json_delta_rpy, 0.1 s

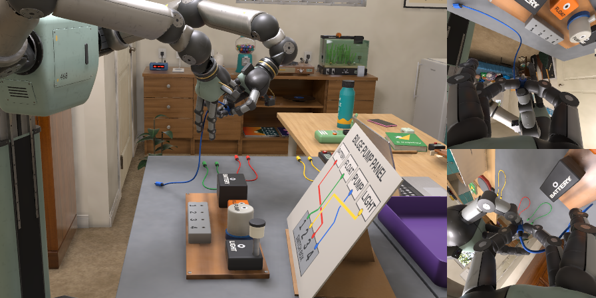R 593 -28 274, 15 69 -71, -48 -58 -66, 7, tips 0 -16 145, 23 84 142, 0 9 147, -23 85 142. L 595 -18 261, -48 -57 -66, 76 -65 1, 5, tips 0 14 128, 23 -78 145, 0 -10 130, -23 -78 145. Base. Camera 953 -1317 551, -26 92 -28, 96 28 3

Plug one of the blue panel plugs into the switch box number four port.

{"right": {"grip": 0.00}, "left": {"grip": 0.00}}
